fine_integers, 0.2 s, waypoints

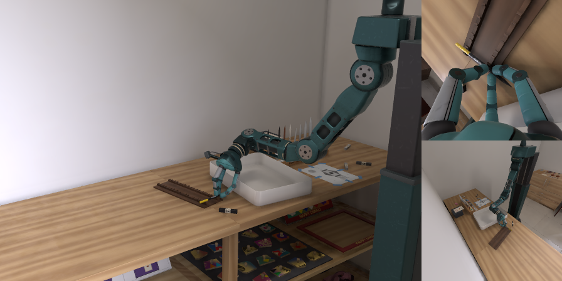R 485 279 27, -8 46 -89, 16 -87 -47, 8, tips 0 -16 153, 9 5 153, -9 5 153. Base. Camera -838 1274 747, 77 -56 -30, -58 -81 0
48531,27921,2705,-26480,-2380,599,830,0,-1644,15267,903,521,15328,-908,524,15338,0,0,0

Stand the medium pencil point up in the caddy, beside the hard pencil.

49353,27515,5581,-26710,-2531,548,0,0,-1618,15259,-449,-251,14569,430,-240,14462,-2,0,-1
